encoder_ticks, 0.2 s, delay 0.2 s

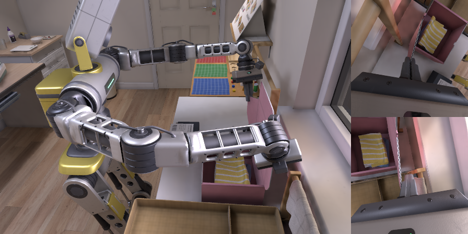R joints 96 37 -100 51 -60 63 -83, 652 -250 268, 33 42 -84, 94 -6 34, 0. L joints 87 20 -72 43 93 -85 -54, 634 141 273, 12 -37 -92, -97 -25 -3, 2. Torso joints 434. Base. Camera 418 -803 810, -9 83 -55, 100 6 -6
3142,2469,907,2629,1365,2766,1098,0,3042,2271,1232,2535,3102,1081,1439,2,434,0,0,2048

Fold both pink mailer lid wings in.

3132,2506,924,2670,1387,2765,1083,0,3043,2314,1208,2639,3097,1108,1593,3,433,0,0,2048
